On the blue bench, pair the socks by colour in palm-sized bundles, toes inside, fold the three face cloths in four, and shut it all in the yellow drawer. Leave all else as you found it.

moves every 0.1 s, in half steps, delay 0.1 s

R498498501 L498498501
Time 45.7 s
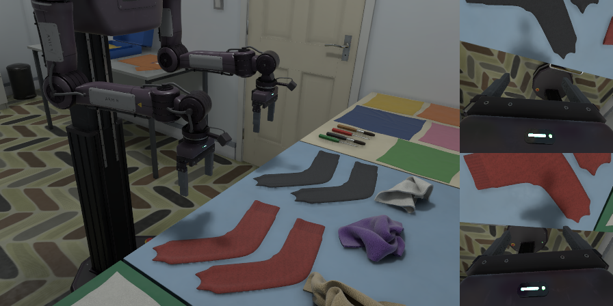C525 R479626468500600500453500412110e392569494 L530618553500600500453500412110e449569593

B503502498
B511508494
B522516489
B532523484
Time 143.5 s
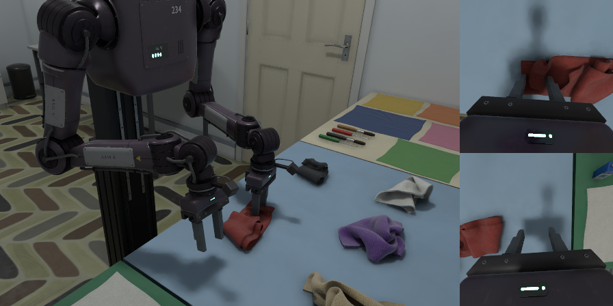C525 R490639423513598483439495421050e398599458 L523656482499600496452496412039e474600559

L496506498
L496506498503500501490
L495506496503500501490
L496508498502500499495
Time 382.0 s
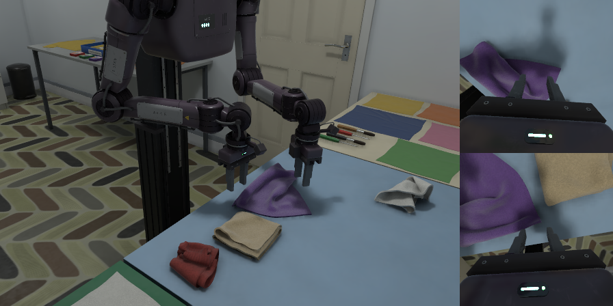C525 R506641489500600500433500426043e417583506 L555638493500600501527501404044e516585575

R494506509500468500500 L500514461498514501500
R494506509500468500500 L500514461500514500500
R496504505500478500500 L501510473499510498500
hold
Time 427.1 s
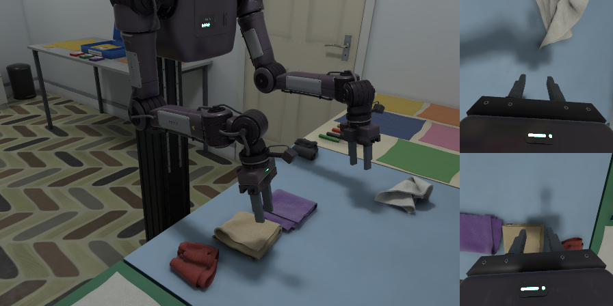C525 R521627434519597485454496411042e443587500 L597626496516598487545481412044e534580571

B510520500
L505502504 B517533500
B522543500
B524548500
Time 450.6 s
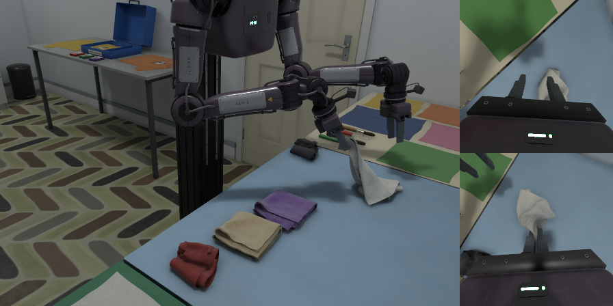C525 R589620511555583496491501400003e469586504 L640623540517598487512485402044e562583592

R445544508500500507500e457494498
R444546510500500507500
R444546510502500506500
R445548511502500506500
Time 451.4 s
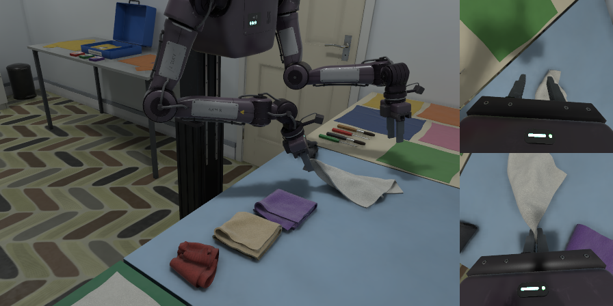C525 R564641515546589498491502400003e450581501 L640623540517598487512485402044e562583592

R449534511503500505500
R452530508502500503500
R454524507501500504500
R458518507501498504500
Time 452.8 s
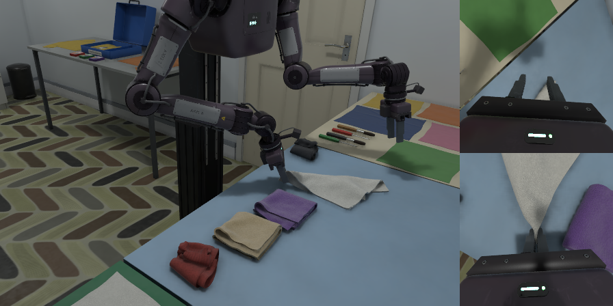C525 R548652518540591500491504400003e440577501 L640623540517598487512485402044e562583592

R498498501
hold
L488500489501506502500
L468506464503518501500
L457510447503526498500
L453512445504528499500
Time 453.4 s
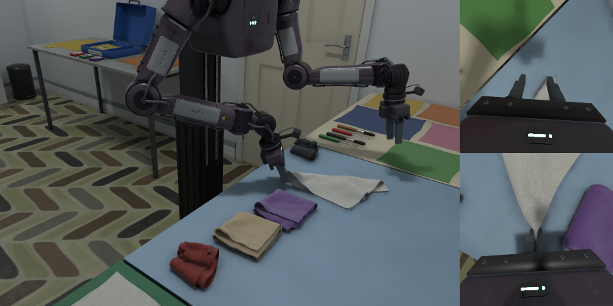C525 R548652518540591500491504400003e440577501 L637624536516598487506486401044e562583591

L454512447504528499500e513494491
L455512446503528501500e518492490
L456514450503528501500e515492490
L456514450503528501500
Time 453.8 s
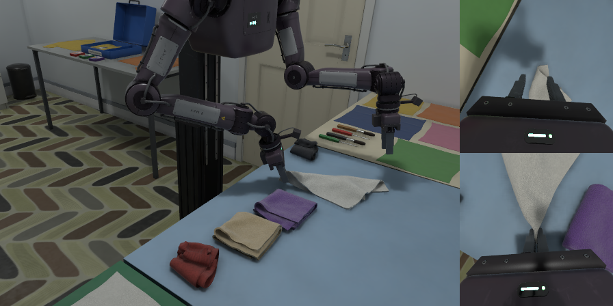C525 R548652518540591500491504400003e440576501 L627627523513598487484490402044e564582590

L456514450503526501500
L453512450503524501500
L451516453504524502500
L451516453504522502500
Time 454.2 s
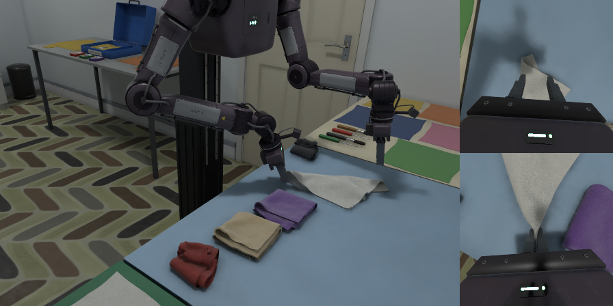C525 R548652518540591500491504400003e440576501 L618630512511599488464492407044e566581588

L451516456506522501500
L453518460506522501500
L454520461505522504500
L457518466505522504500
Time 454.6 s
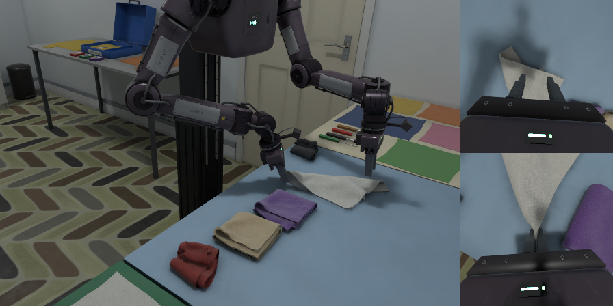C525 R548652518540591500491504400003e440576501 L607635501508599491449496414044e568579583

L460518469504522502500
L465522473504520502500
L470522477505518504500
L472524480507518503500
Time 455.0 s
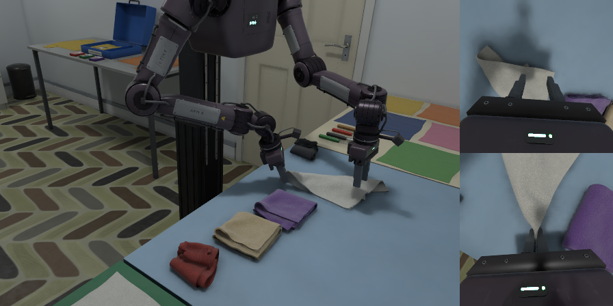C525 R548652518540591500491504400003e440576501 L598640494504600494435498424044e570575577

L478518486504514502500
hold
hold
hold
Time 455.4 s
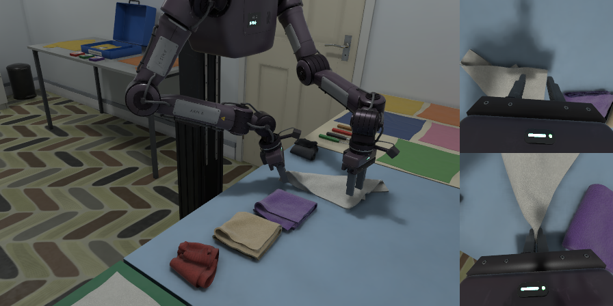C525 R548652518540591500491504400003e440576501 L594644490502600497428499430044e570573572

hold
L499500503
L498504501
L494522499504502502500
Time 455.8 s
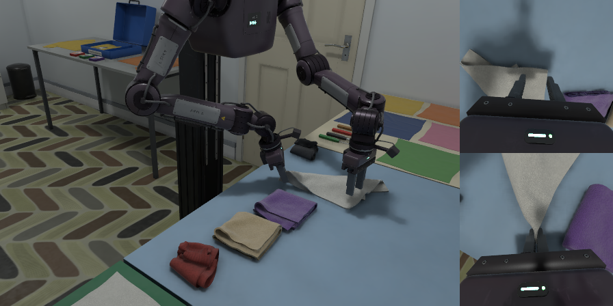C525 R548652518540591500491504400003e440576500 L594644490502600497429499430044e570573572

L492540498507506503500
L494544499
L498538501
L499528503
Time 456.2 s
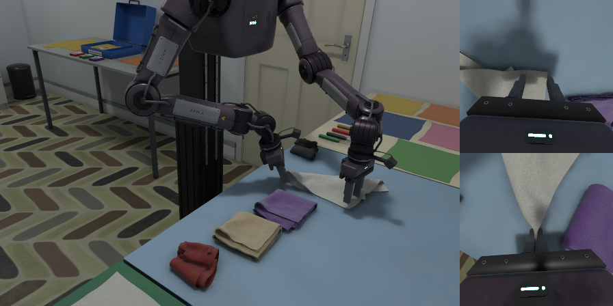C525 R548652518540591500491504400003e440576501 L593651490500600500427500432044e572570569

L499518503
L499508503500500500497
L499502503500500500508
hold
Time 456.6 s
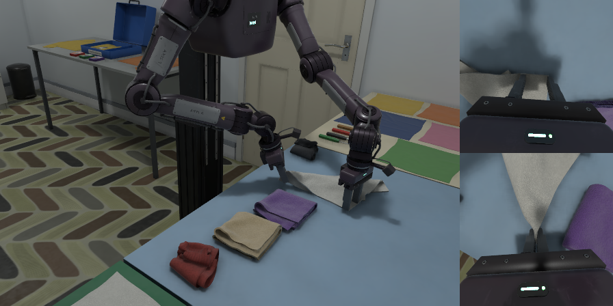C525 R548652518541591500491504400003e440576500 L593656490500600500427500432044e572569568

hold
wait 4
L501502504500500500493
L501502504500500500490
hold
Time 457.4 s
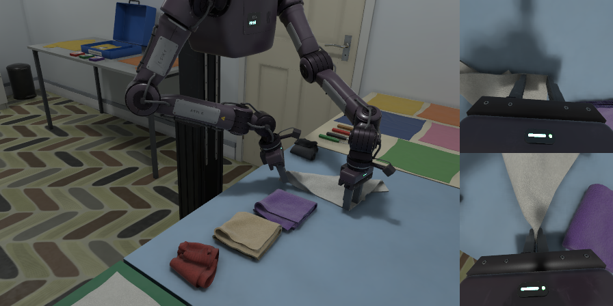C525 R548652518541591500491504400003e440576501 L593656490500600500427500432042e572569567

L502502506
L503502508500500500490
hold
L500502507500500500497
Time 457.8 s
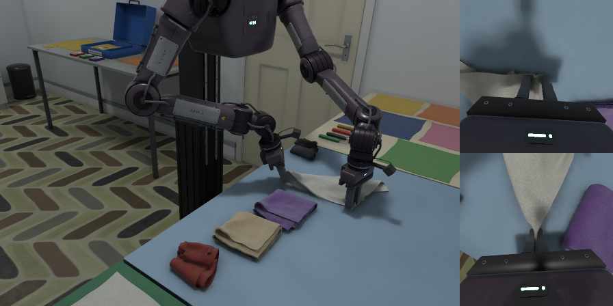C525 R548652518541591500491504400003e440576501 L594656490500600500427500432023e572569568

L500502507500500500490
L500502507
L500504507498500501497
L500504507498500501500
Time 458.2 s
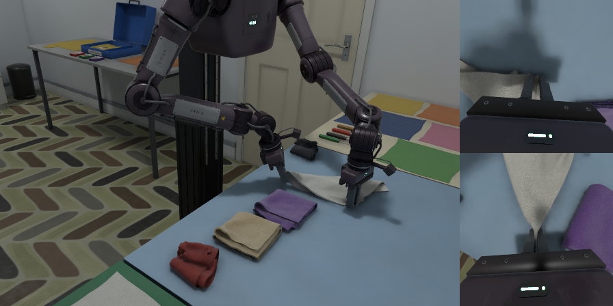C525 R548652518541591500491504400003e440576501 L594656490501600500427501432011e572569568

L500504507500500500496
L502504506
L502504506
L503502508
hold
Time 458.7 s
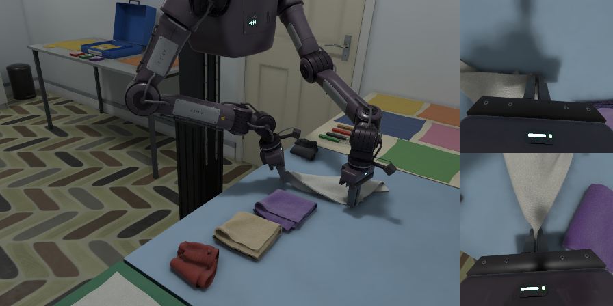C525 R547652518541591500491504400003e440576501 L594656490500600500427500432006e573570569

hold
L500504507
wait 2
R501482497497498499500 L503476505499496498500e506502508
R503464493494496499500 L509448503497490495500
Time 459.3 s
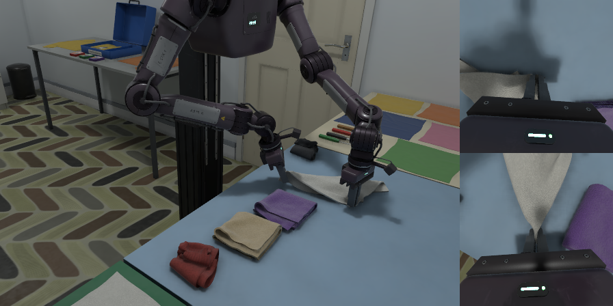C525 R548652518541591500491504400003e440576501 L595656491500600499427500432006e573570569

R505456489490492500500 L517438503492482491500
R507454485488488501500 L521440510490474492500
R510452479488488501500 L531442517490470492500
R515452475486486500500 L539444522489470491500
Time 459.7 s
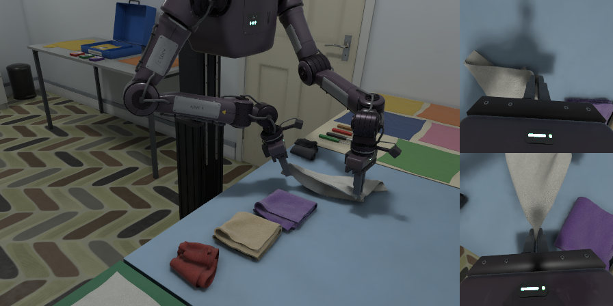C525 R549643515541591497497498400003e440575497 L598644491506600495436500423005e572574575

R518452473486486500500 L540450526489470491500
R516456474488486501500 L537454526490470492500
R517458476488486501500 L531456525489470495500
R516462477487488502500 L527458525489472498500
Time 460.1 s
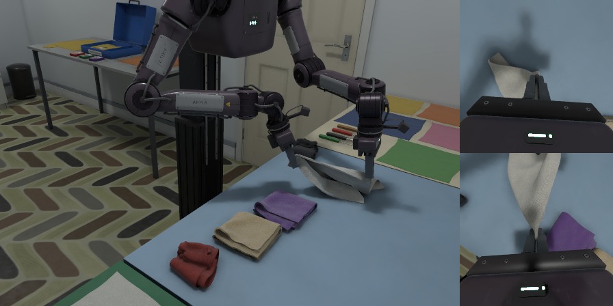C525 R552633509541591492508488401003e442575494 L607633496514598489455496411005e570578583

R516462474487488502500 L526462524489472498500
R518464473488486501500 L525464522489470498500
R518466473488486501500 L525464522489472498500
R518466473489486502500 L523466523489472498500
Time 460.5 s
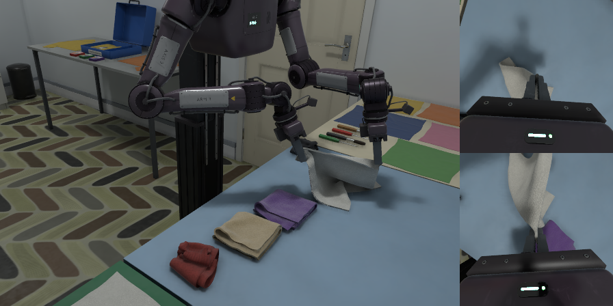C525 R557624502542590488518479404003e445577496 L613624501519597484476488404005e566581587

R521466474489486502500 L522468521489472498500
R520468476487488502500 L520470522490472500500
R523468477487488502500 L520468522490470500500
R525468476489486502500 L516468520489472498500
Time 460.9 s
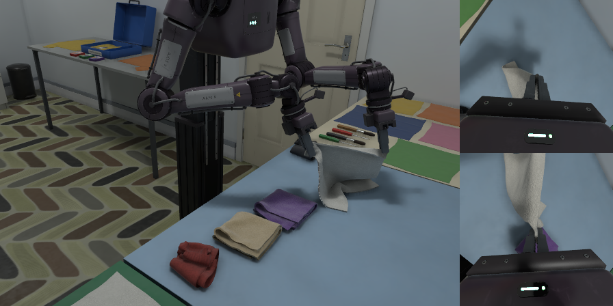C525 R561617496542590484528471409003e450581501 L618617506524595480497480402005e563582590

R526468477489486502500 L515470521489474498500
R528470481488488503500 L514470524488474501500
R530470477488488503500 L515470521487474502500
R530472477488486503500 L512472518487474502500
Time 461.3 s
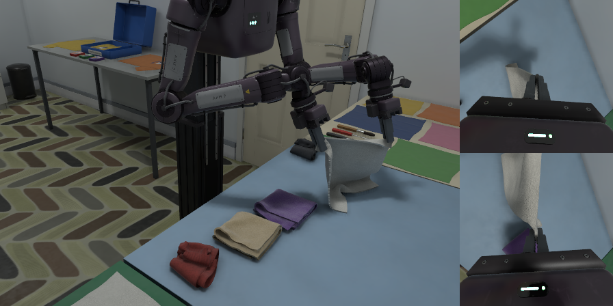C525 R567610491542589481538464415003e460585506 L621610510528593477518472406005e561584593

R530472477488486503500 L511472519489474502500
R530470477488488503500 L511472519489476502500
R530470477488488503500 L510472518488476501500
R530470477488486503500 L510472518487474502500
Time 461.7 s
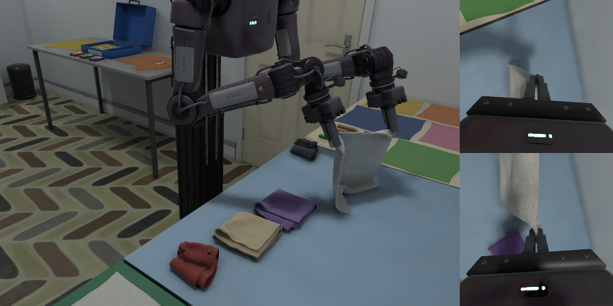C525 R575604486541588477548458423003e470586507 L624604514531592475536464414005e558584595

R530470477489486502500 L510470518487474502500
R530470477491488504500 L509468516488474501500
R530468480489490505500 L507468514488478501500
R531466481489490505500 L508468512489482502500e494498485
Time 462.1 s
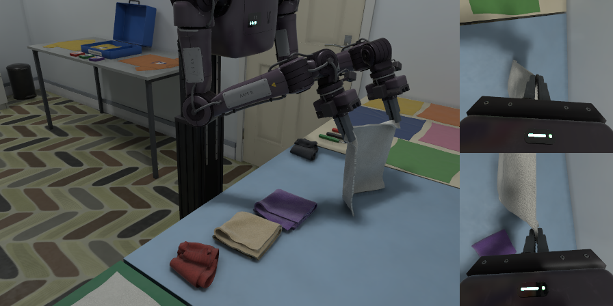C525 R582598480541588475556454432003e481586507 L627598518536589472553456427005e557585596

R532464483491490504500 L508464512489482502500e495498479
R533462485492490503500 L507462510489482502500
R533462487492490503500 L506462508489482502500
R530464491491492504500 L506466508489482502500
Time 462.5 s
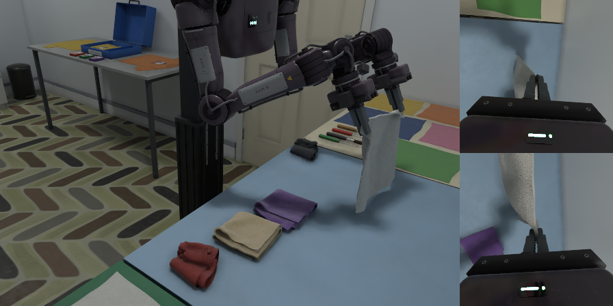C525 R590590476540587471563451440003e493584505 L629590520538588470563452439005e555585593

R518478495494496502500 L503478505
R504490499 L498492501500496500500
L497498499
R496498501 L498498501
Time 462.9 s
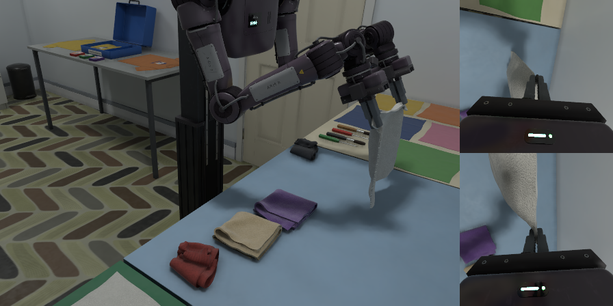C525 R594586475539587469566450444003e499582504 L630586521540587470569450447005e555585592

hold
hold
hold
L498500504
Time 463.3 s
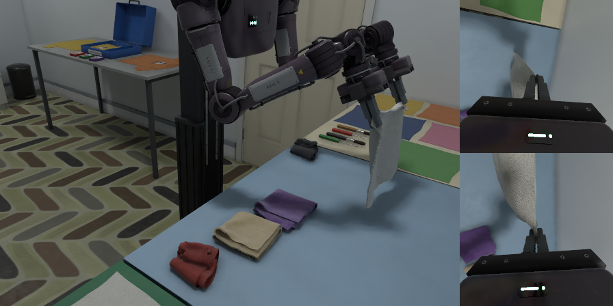C525 R594586475540587469566450444003e498582504 L630585521540587470569450447005e556585592

hold
hold
hold
hold
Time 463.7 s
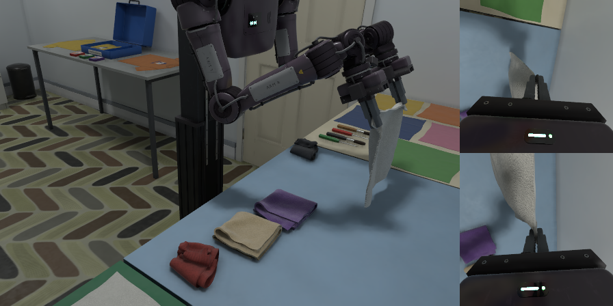C525 R594586475540587469566450444003e498582504 L630586522540587470569450447005e555585592

hold
hold
R498498501500498500500
hold
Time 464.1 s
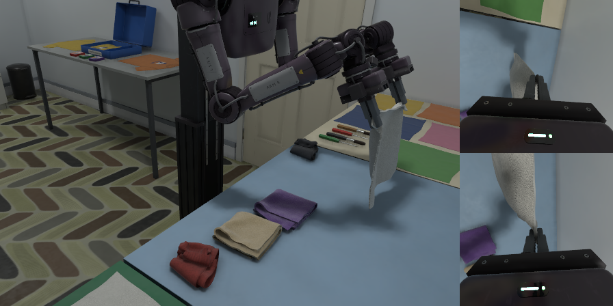C525 R594586475540587469566450444003e498582504 L630586522540587470569450447005e555585592

hold
hold
hold
hold
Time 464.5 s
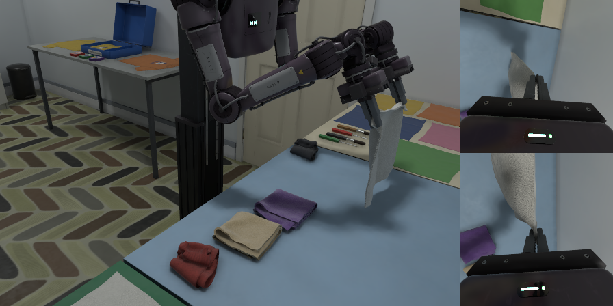C525 R594586475540587470566450444003e499582504 L630586522540587470569450447005e555585592

hold
hold
hold
hold
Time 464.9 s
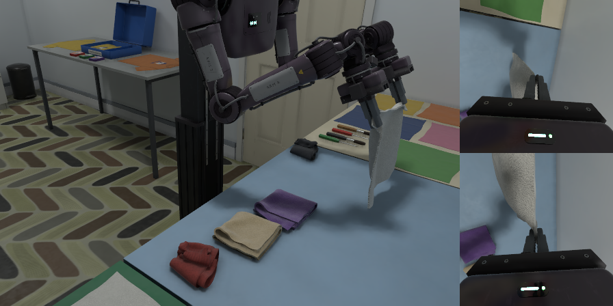C525 R594586475540587470566450444003e499582504 L630586522540587470569450447005e555585592

hold
hold
hold
hold
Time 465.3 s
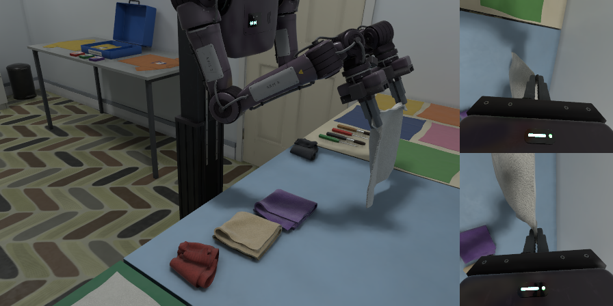C525 R594586475540587470566450444003e499582504 L630586522540587470569450447005e555585592

hold
hold
hold
hold
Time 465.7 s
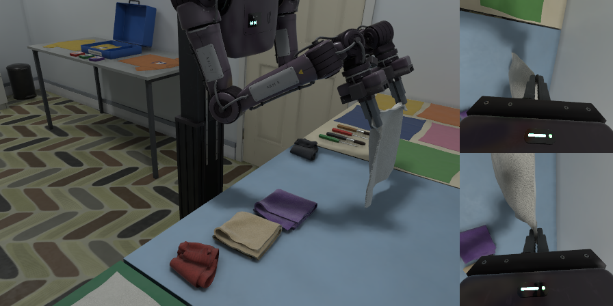C525 R594586475540587470566450444003e499582504 L630586522540587470569450447005e555585592

hold
hold
hold
hold
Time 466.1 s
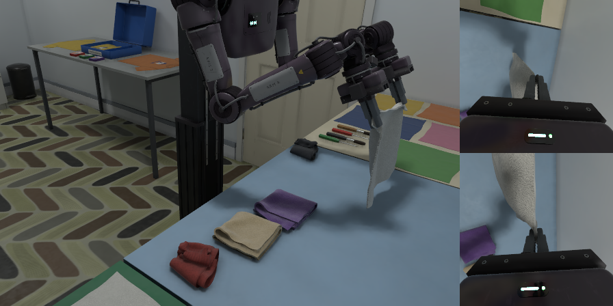C525 R594586475540587470566450444003e499582504 L630586522540587470569450447005e555585592

hold
hold
R497502502 L497500502
R488518508 L491516511
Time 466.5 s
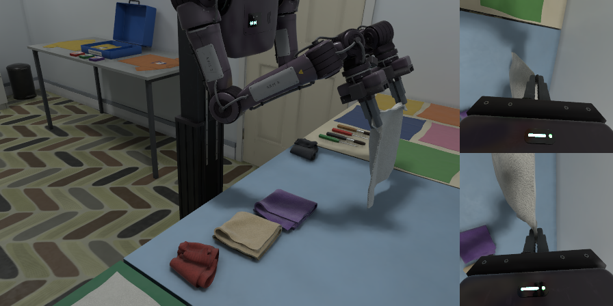C525 R594586475540587470566450444003e499582504 L630586522540587470569450447005e555585592

R480536516501500502500 L485536520499500503500
R473542521501498504500 L478542525
R471540522 L475540527501500502500
R470540523502498503500 L472540529504500502500
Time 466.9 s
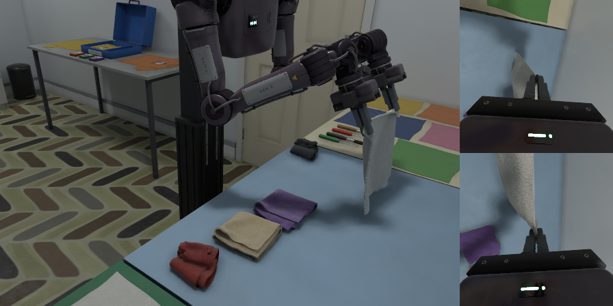C525 R590593478538587470568451445003e493583503 L627593526538587470569451447005e551586598

R468540524 L470540528502500503500
R465538527502500503500 L466538528502500503500
R462538529503500505500 L463536530503500505500
R457536532505500507500 L457536532505500507500
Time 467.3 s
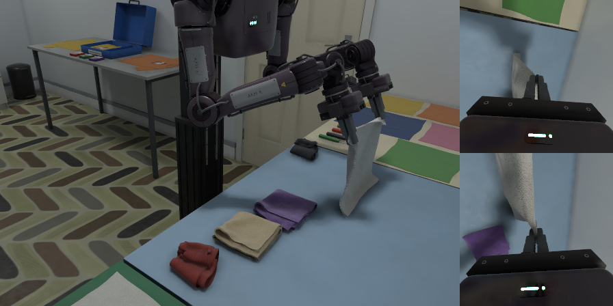C525 R583602484536589472569454444003e483585502 L620602532536589472570454446005e545587608

R454536536505500507500 L455536533505500507500
R453534537503500505500 L453534537505500504500
R453534537505500504500 L451534538505500504500
R453532537506500505500 L453532537503500505500
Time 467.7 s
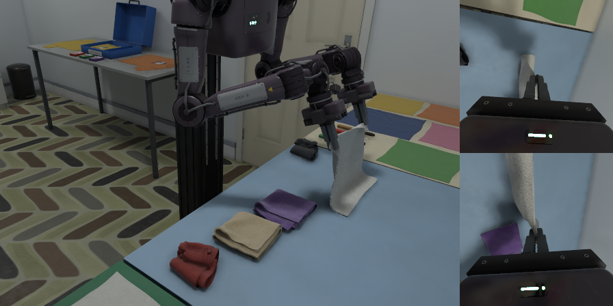C525 R573610491533591474571459443003e473586503 L610610540533591475572459444005e539586618

R451532538505498507500 L451532538505500507500
R448532538503500505500 L449532539505500507500
R445532540503500505500 L446532542505500507500
R441534545505500507500 L441532545503500505500
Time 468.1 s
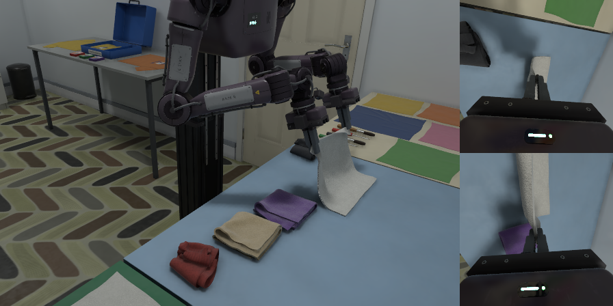C525 R562618500529593477572463442003e463584501 L599618548528593478574464443005e532582630

R441532548506500505500 L440532546503500505500
R444530546506500505500 L443530544505500507500
R449528539505500507500 L449528539505500507500e523466562
R462524529505500507500 L462524529505500504500e525474544
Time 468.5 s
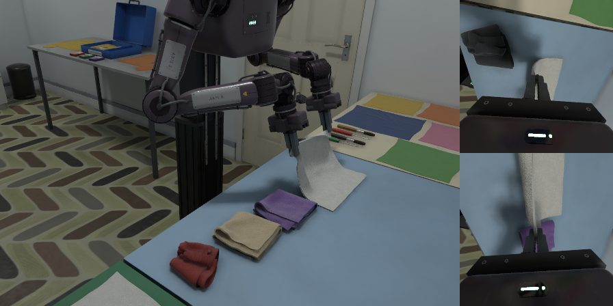C525 R549625510525595481574469440003e453581496 L586625558524595481575469442005e531575646

R478518517503500505500 L478518517506500505500e496492512
R497512502505498507500 L497510502505500507500e465518470
R517506486506498505500 L515506487505500507500
R534504475506500505500 L534504475505500507500
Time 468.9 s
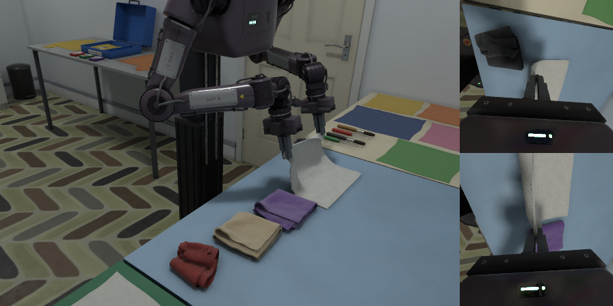C525 R546629512521597484576474440003e451580497 L584628560521597484576474441005e531572649

R544504462505502507500 L546502464505500507500
R549504459505500507500 L551504461506500505500
R551504461503500505500 L549506459506500505500
R547508466503500505500 L546508464503500505500
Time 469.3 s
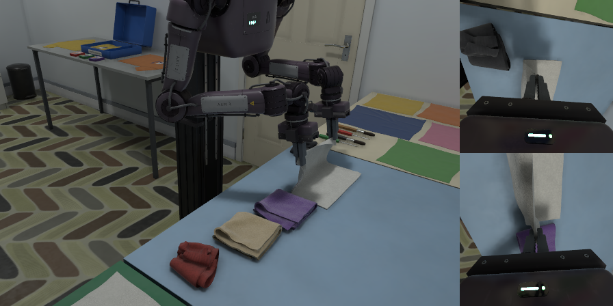C525 R557630504516598488577480439003e460585512 L594630552516598488577480440005e526582627

R541512467503500505500 L541512467503500505500
R537520470503500505500 L539520468505500504500
R537526470503500505500 L540526470505500504500
R539530468503500505500 L540532470503500505500
